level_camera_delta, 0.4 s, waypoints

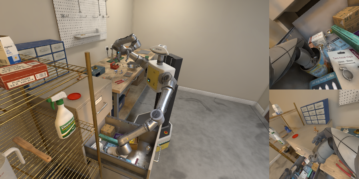R -87 369 1193, -6 64 -77, -100 1 9, 49, tips 13 18 134, 25 83 136, 7 84 135, -11 84 131. L -137 1074 704, -13 99 10, 95 15 -26, 0, tips 18 -45 133, 18 -57 134, 7 -47 72, -11 -45 64. Camera 1578, 3 49 87, 100 -6 0

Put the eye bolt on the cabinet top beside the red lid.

R500500500500500500501t500500500i500500500m500500500r500499500 L498474498500501493500t499502501i500499501m500500507r500501507
